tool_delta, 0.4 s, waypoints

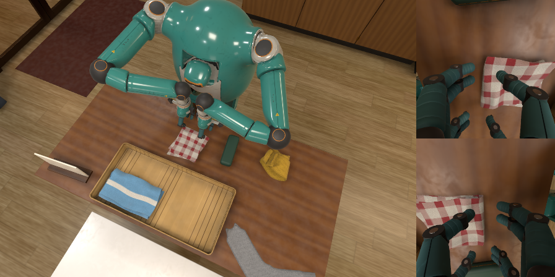R -102 1015 597, 0 100 1, 46 -1 89, 34, tips 0 -26 145, 12 25 146, -12 25 146. L -10 1019 537, 1 100 -2, -46 -2 -89, 34, tips 0 26 145, 12 -25 147, -12 -25 146. Base. Camera 1878, 0 90 44, 100 0 0

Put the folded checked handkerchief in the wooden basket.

R496477535501499502499t500500500i500500500m500500500 L497512538500499502499t500500500i500500500m500500500
